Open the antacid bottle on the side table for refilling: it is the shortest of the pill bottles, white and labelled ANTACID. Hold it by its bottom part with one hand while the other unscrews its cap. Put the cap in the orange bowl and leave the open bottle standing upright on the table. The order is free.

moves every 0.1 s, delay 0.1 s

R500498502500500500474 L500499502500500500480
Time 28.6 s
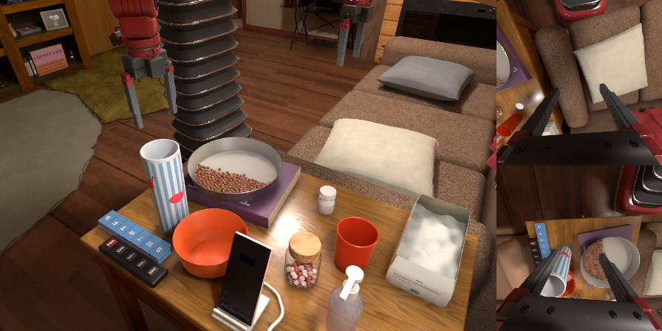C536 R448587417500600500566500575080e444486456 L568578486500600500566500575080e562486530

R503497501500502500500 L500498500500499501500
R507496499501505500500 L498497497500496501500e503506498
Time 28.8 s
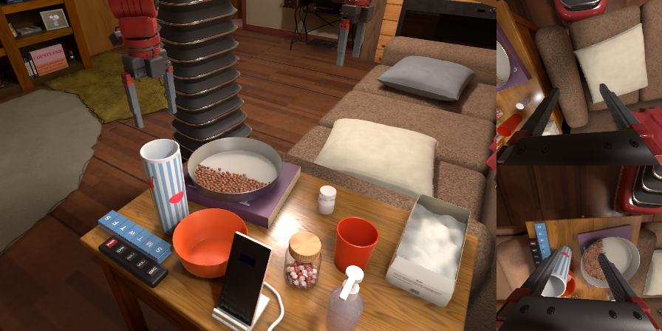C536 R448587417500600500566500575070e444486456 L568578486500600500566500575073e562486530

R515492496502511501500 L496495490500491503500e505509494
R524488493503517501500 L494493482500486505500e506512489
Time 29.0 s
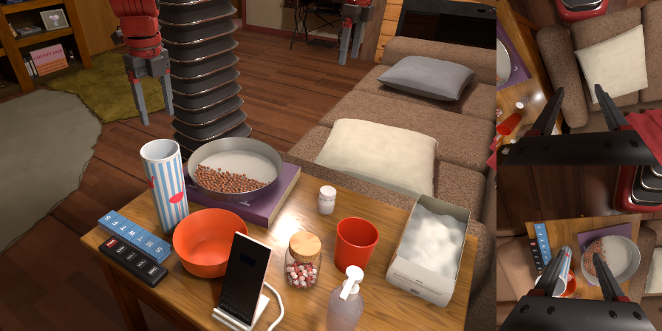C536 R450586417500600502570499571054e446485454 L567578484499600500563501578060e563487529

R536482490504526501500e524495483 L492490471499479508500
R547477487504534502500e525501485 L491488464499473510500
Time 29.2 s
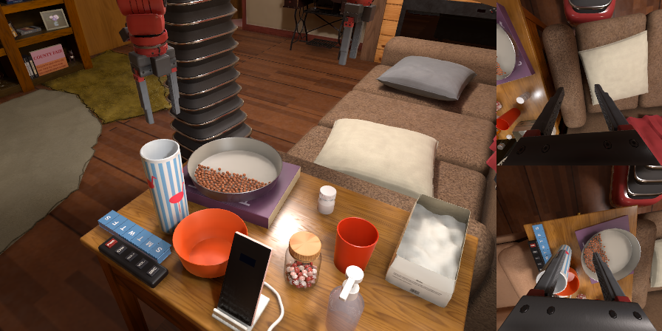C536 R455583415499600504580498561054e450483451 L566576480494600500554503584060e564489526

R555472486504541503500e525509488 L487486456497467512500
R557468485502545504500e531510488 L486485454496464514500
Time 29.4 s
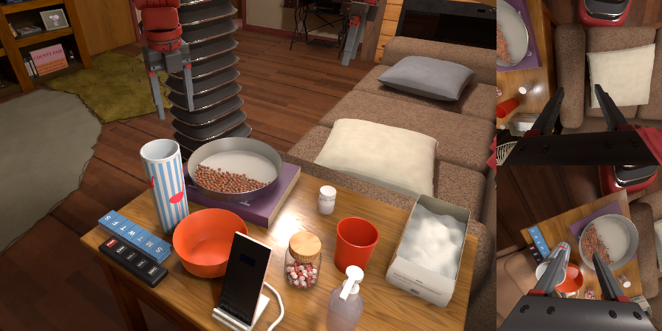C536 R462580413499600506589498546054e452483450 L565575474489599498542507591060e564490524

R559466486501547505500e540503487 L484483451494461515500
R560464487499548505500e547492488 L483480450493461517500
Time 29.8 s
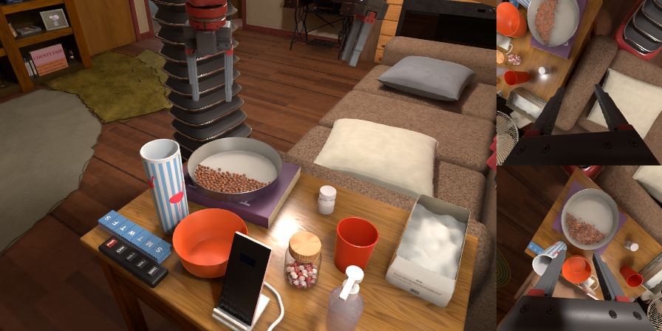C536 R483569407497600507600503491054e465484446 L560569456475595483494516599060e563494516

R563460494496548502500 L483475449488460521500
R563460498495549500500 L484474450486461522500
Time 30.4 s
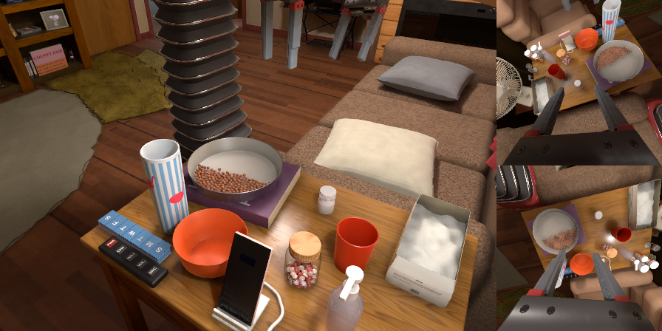C536 R518548405502600500553499416054e491470447 L550556428467573440424517563060e561484514

R549470507498540493500e525488509 L493480476486469515500
R548470508498539491500e520495508 L495483482487470513500
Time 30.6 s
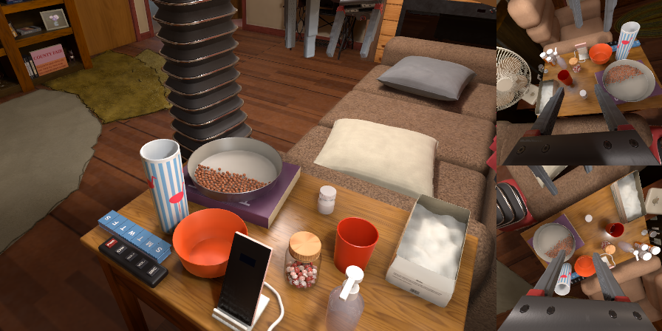C536 R527543405506600498531497405054e496468449 L549553423473564428412514546060e558483515

R545472510499536491500e517499508 L495484487487472511500
R541475509500535491500e516497508 L493485490487474510500
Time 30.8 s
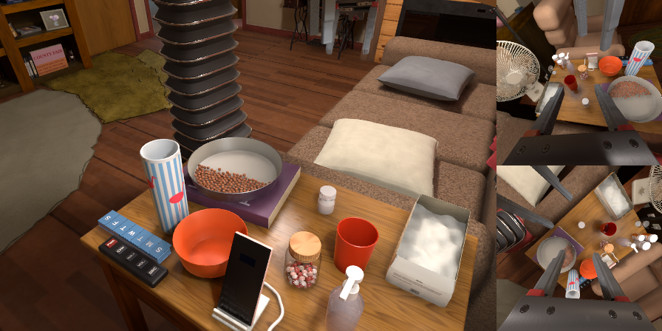C536 R533539406509600496514495401054e497467450 L548550420479559422406511533060e556484516

R537478508500532491500e515503507 L492486492487477509500
R534480508499529492500e515507508 L494487493488480508500
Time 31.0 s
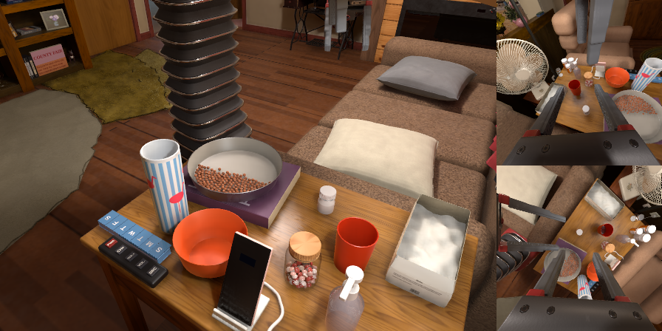C536 R540535408513599494493495400054e500467451 L547548418488552415402506517060e552487520

R526486508499522494500e512511507 L496490496491485506500
R516490506500516496500 L498493497493489504500
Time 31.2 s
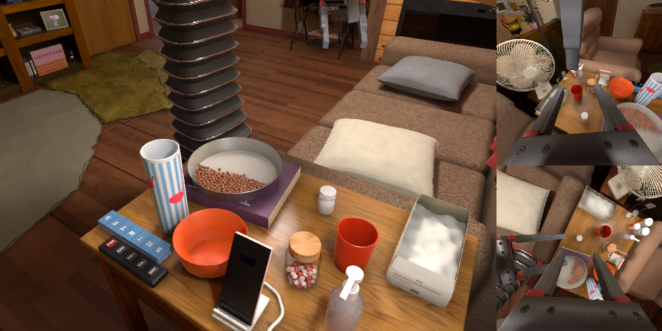C536 R547531409517598490473495404054e503469453 L545545416497544410400501504060e548493523

R508496504 L499496500
R504497503500504498500
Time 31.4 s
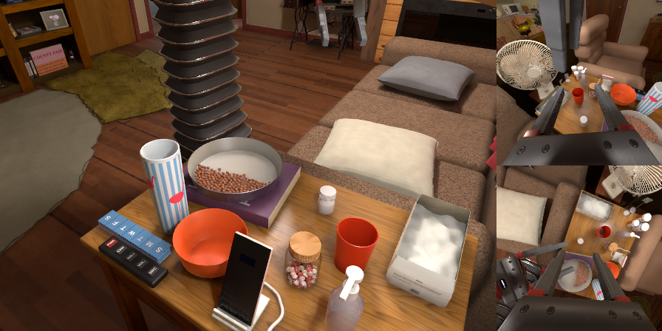C536 R549530410518598489467496406054e504469454 L545545416501542409400500499060e547494523

R501498502
L500498502
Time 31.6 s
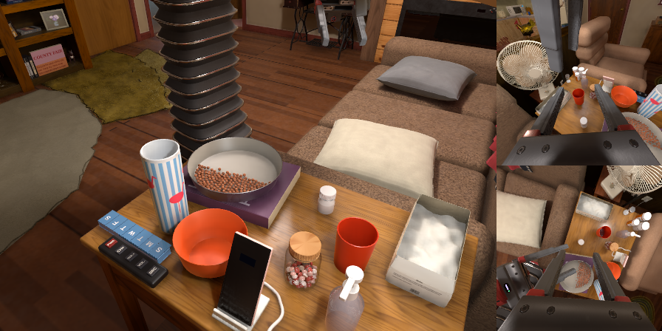C536 R550530410519598489465496406054e504470454 L545545416501542409400500498060e546495524

hold
hold
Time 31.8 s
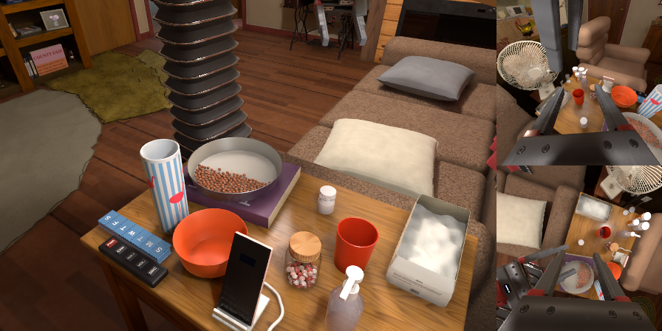C536 R550530410519598489465496406054e504470454 L545545416501541409400500498060e546495524

hold
R499498503 L500498502
R499497504 L499497503
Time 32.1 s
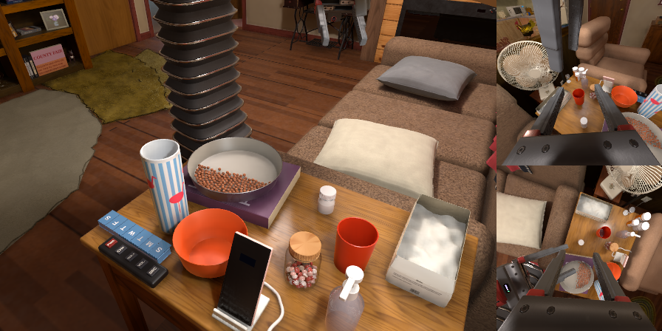C536 R550530410519598489465496406054e504470454 L545545416501541409400500498060e546495524

hold
L500497503
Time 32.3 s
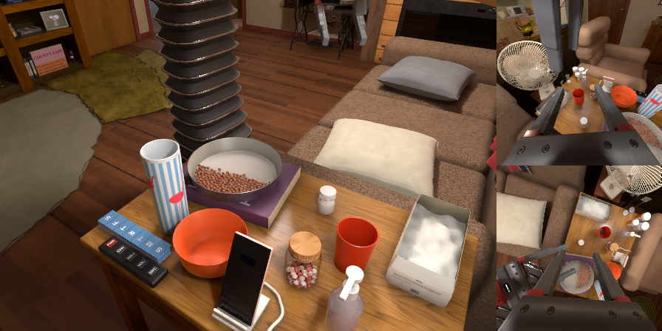C536 R549530410519598489465496406054e503470454 L545545416501542409400500498060e546495524

hold
hold
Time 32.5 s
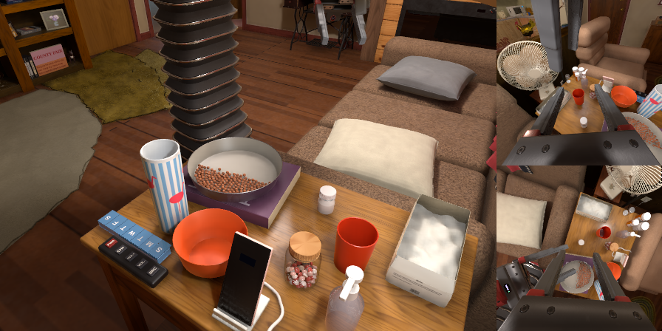C536 R549530410519598489465496406054e503470454 L545544416501541409400500498060e546495524

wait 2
R499501502 L499501502
R499505502e503502500 L499504502e501507498
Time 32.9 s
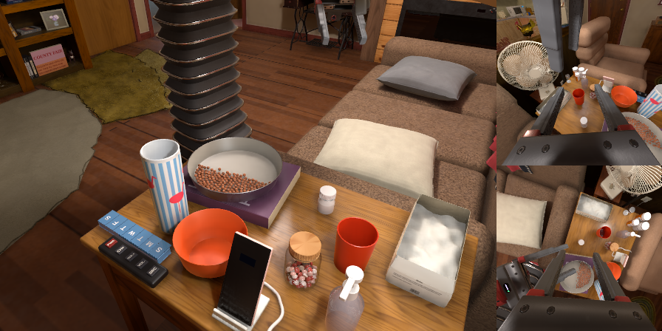C536 R549530410519598489465496406054e503471454 L545544416501541409400500498060e546495524

R499510502e503507499 L500509502e501512498
R500514502e503512500 L500514502e501517498
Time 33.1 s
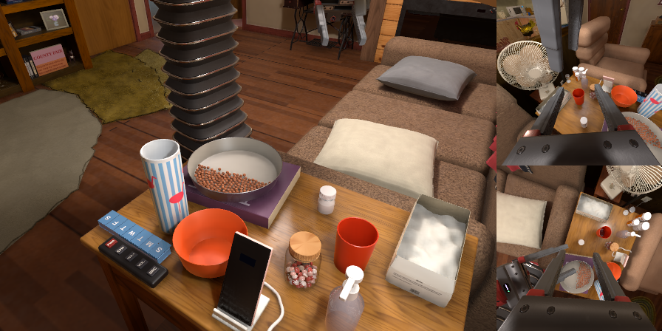C536 R549531410519598489465496406054e503472454 L545546416501541409400500498060e546496524

R500518502e503517500 L500518501e501521498
R500523502e503522500 L500523502e501526498
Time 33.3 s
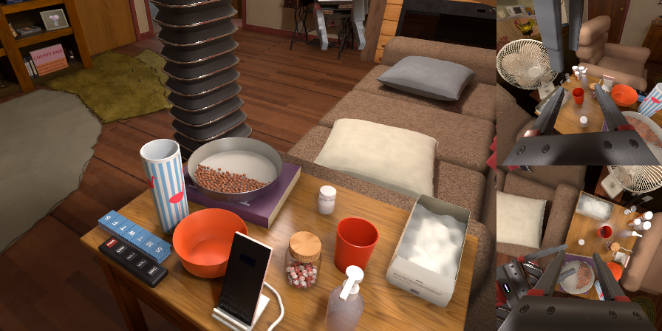C536 R549533410519598489465496406054e503473454 L545548416501542409400500498060e546498524

R500527502e503526500 L500526501e501529498
R500530502e503529500 L500530502e502533498
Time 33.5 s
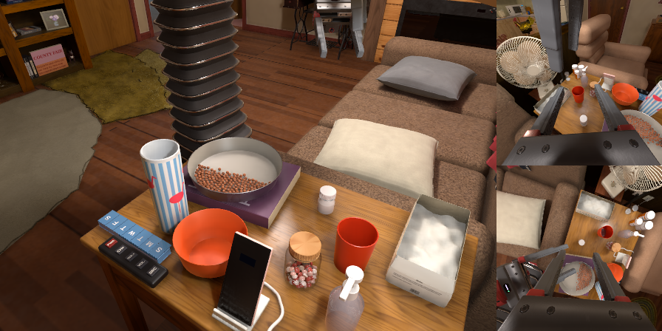C536 R549539410519598489465496406054e503480454 L545553416501542409400500498060e546505524

R500532502e503531500 L500532502e502536498
R499531502e502530500 L500531502e501534499
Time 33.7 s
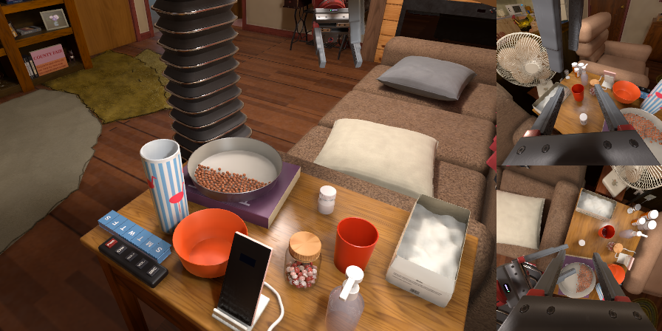C536 R549543410519598489465496406054e503483454 L545557416501541409400500498060e547508524

R499529502e502528500 L500529502e501532498
R499527502e503526500 L500527501e501530498
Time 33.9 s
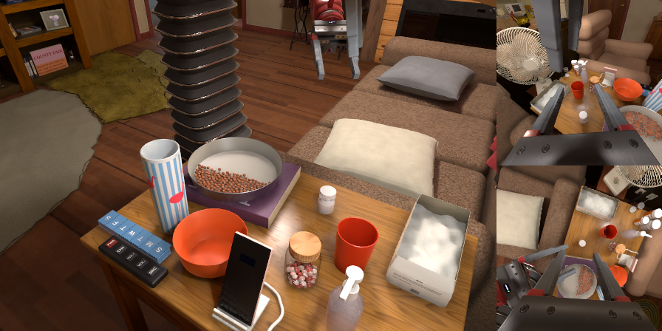C536 R550549410519598489465496406054e503489454 L545564416501542409400500498060e547514524

R499526502e503525499 L499526501e500529498
R500526501e503525500 L499525501e500528498
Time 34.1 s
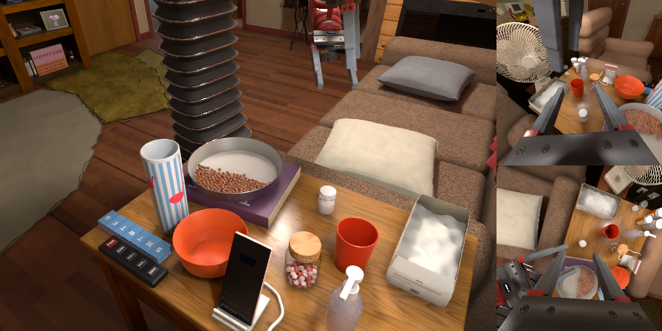C536 R549554410519598489465496406054e503494454 L545569416501542409400500498060e547519524

R500526501e503525500 L500525502e500528499
R500526502e503526500 L500526502e501529499
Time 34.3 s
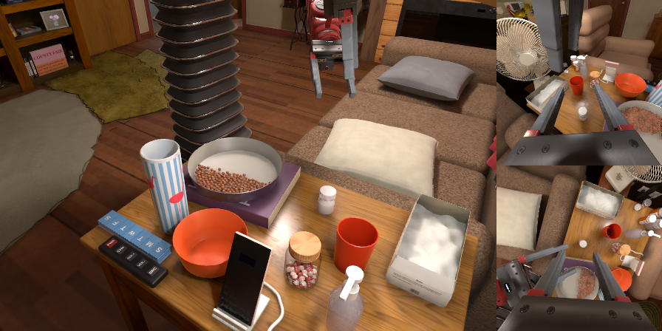C536 R549560410519598489465496406054e503501454 L545575416501541409400500498060e547526524

R500526502e503526500 L500527502e501529499
R499527502e502526500 L500527502e501530498
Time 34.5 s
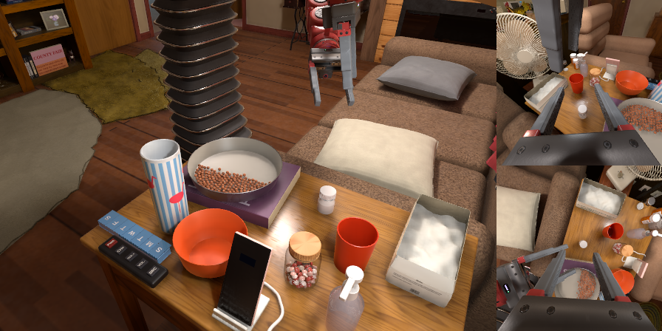C536 R549565410519598489465496406054e503506454 L545580416501541409400500498060e547531524

R499527502e502526500 L500526501e501529498
R499527502e502526500 L500526501e501529498
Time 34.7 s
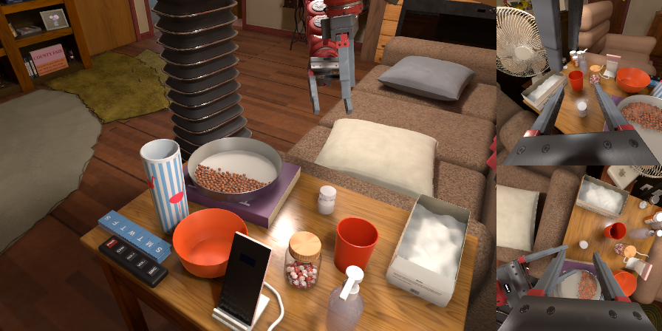C536 R549570410519598489465496406054e503511454 L545585416501541409400500498060e547536524

R500526502e503526500 L500526501e500529498
R500526501e503526500 L500526502e500529499
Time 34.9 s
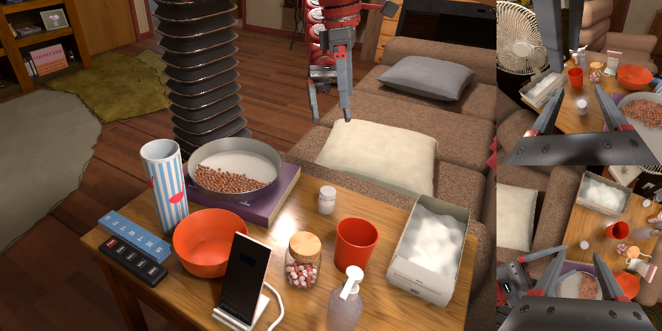C536 R549574410519598489465496406054e503514454 L545589416501541409400500498060e547539524

R500526502e503526500 L500526502e501529499
R499527502e503527500 L500527502e501530499
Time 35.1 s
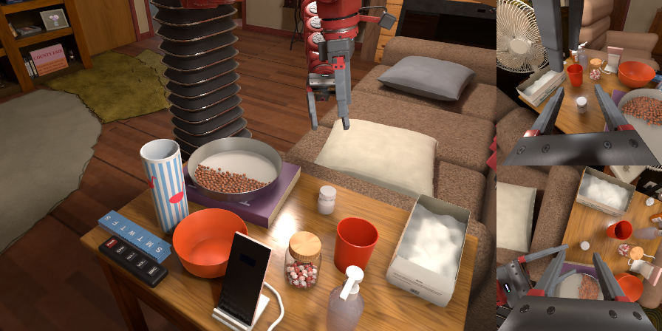C536 R549580410519598489465496406054e503521454 L545595416501541409400500498060e547546524

R499527502e502526500 L500527501e501529498
R499527501e502526500 L500527501e500529498
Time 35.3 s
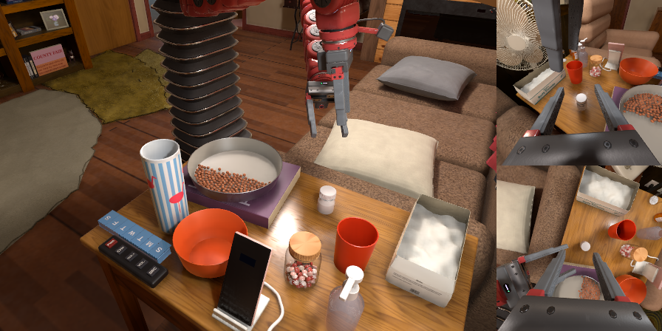C536 R549584410519598489465496406054e503524454 L545598416501541409400500498060e547549524

R500527501e503526500 L500526501e500529498
R500527502e503527500 L500527502e501530499
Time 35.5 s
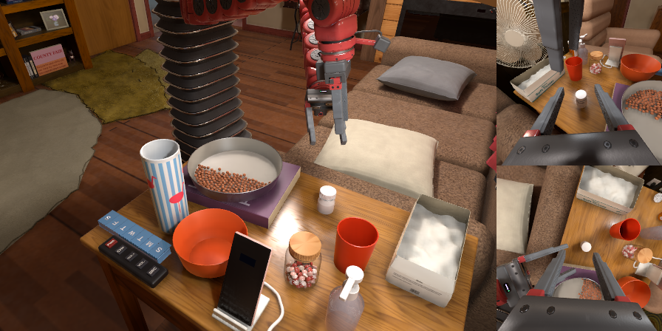C536 R549590410519598489465496406054e503531454 L545605416501541409400500498060e547556524

R500527502e503527500 L500526502e501530499
R500527502e502526500 L500527502e501530499
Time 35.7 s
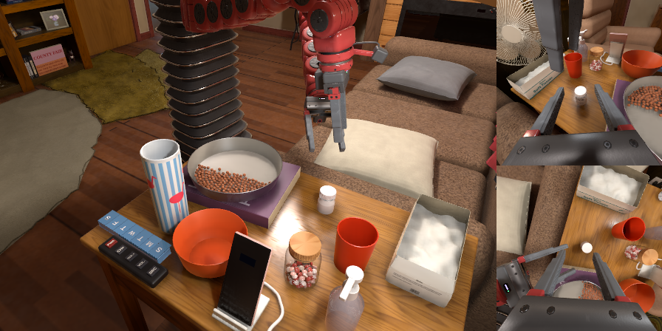C536 R549594410519598489465496406054e503534454 L545609416501541409400500498060e547559524

R499527501e502526500 L500526501e500529498
R499525502e502525500 L500525501e500528498
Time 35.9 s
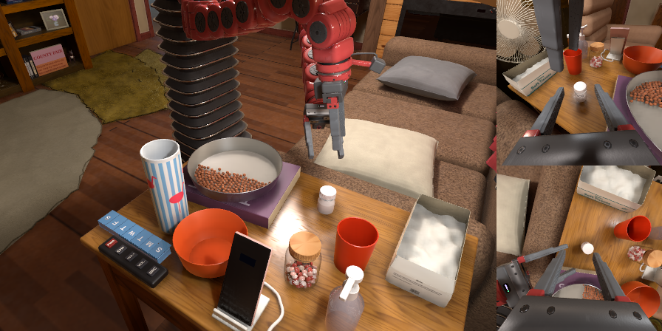C536 R549599410519598489465496406054e503539454 L545614416501541409400500498060e547564524

R499521501e503522500 L499521501e500524498
R500517502e503518500 L499517501e500520499
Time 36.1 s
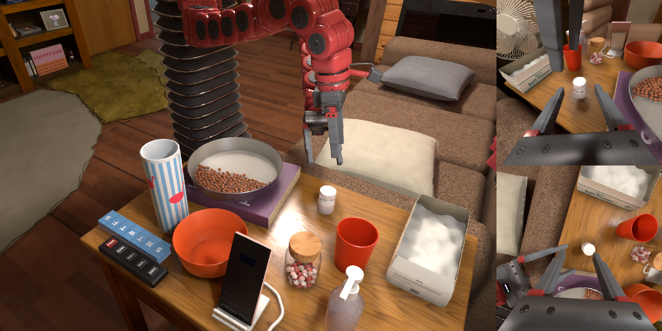C536 R549605410519598489465496406054e503546454 L545620416501542409400500498060e547571524

R500512502e503512500 L500512501e500515498
R500508502e502506500 L500508501
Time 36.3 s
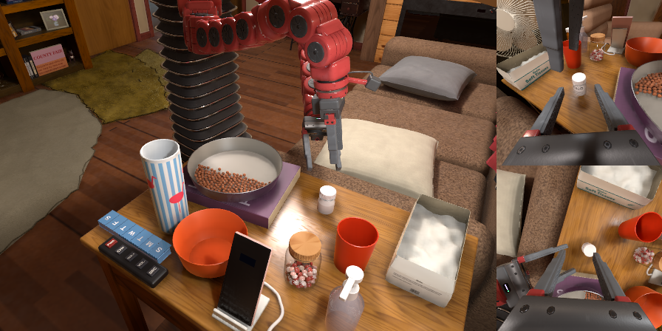C536 R549608410519598489465496406054e503549454 L545623416501541409400500498060e547573524

Re502503500 Le501506499
hold
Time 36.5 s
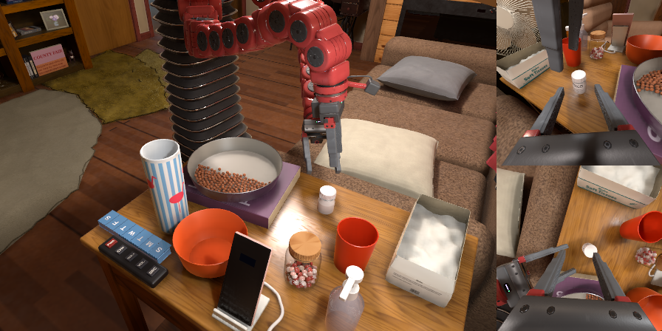C536 R549610410519598489465496406054e503550454 L545624416501542409400500498060e546575524

hold
hold
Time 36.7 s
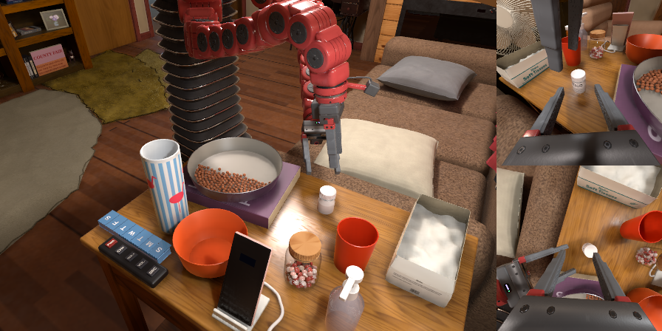C536 R549610410519598489465496406054e503550454 L545624416501541409400500499060e546575524

hold
hold
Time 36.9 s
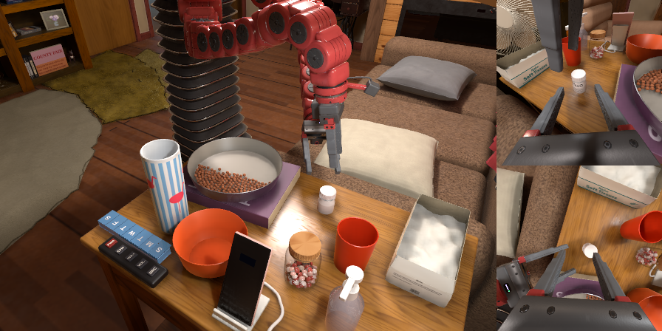C536 R549610410519598489465496406054e503550454 L545624416501541409400500498060e547575524

L500500499
L500503496
L500507490
